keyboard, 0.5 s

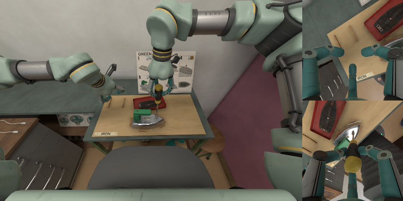R 32 298 317, -1 100 -1, 23 -1 -97, 25, tips 0 -19 145, 19 10 145, -19 10 146. L -198 365 381, 2 88 48, 100 -3 1, 40, tips 0 28 132, 24 -14 133, -24 -14 133. Base. Camera 561, 0 75 67, 100 0 0

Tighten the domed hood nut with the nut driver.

R> a1 r1 s5 q59 x15 index 1 1 0 middle -1 1 1 L> x1
